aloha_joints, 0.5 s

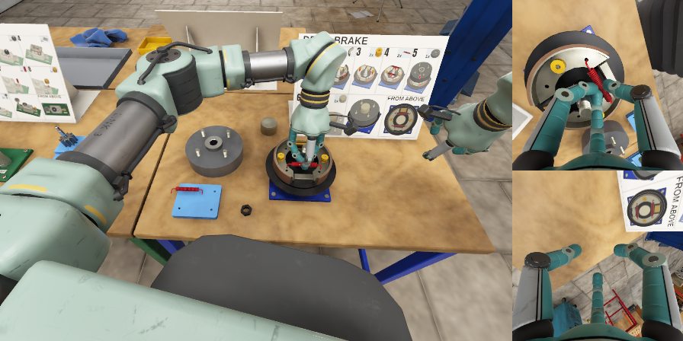R joints 108 56 -111 111 -131 84 -103, 552 -326 165, 41 -9 -91, 66 -65 36, 56, tips 0 -36 146, 31 18 147, -31 18 147. L joints 86 8 -88 74 -116 114 -140, 483 -23 107, -27 -5 -96, -94 -17 28, 5, tips 0 17 147, 6 -4 146, -6 -5 146. Torso joints 403. Base. Head 13 54. Camera 98 14 569, 57 13 -81, 22 -97 0
[1.493, 0.133, -1.542, 1.300, -2.033, 1.987, -2.442, 0.04, 0.000, 0.017, 0.147, 0.006, -0.004, 0.146, -0.006, -0.005, 0.146, 1.877, 0.979, -1.945, 1.942, -2.294, 1.461, -1.799, 0.39, 0.000, -0.036, 0.146, 0.031, 0.018, 0.147, -0.031, 0.018, 0.147, 0.403, 0.000, 0.000, 0.000, 0.224, 0.938]

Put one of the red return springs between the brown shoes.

[1.464, 0.145, -1.534, 1.304, -2.034, 1.967, -2.406, 0.00, 0.000, 0.006, 0.141, -0.006, 0.003, 0.137, 0.007, 0.004, 0.138, 1.888, 0.978, -1.947, 1.941, -2.286, 1.468, -1.806, 0.39, 0.000, -0.036, 0.146, 0.031, 0.018, 0.147, -0.031, 0.018, 0.147, 0.399, 0.000, 0.000, 0.000, 0.225, 0.939]
